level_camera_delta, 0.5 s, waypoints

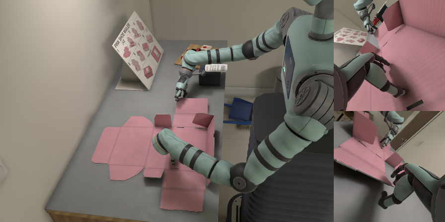R -9 907 1151, -13 97 -21, -50 -25 -83, 30, tips 13 10 91, 13 69 92, 6 37 62. L -54 924 826, -1 100 2, -3 2 -100, 53, tips 17 7 103, 13 -80 106, 5 -37 63. Base. Camera 937, -5 64 76, 100 8 0

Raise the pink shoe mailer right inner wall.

R500522502501499499501t500500500i500499500m499500500 L501511499498500499498t502499500i501502500m500500500 B500500500
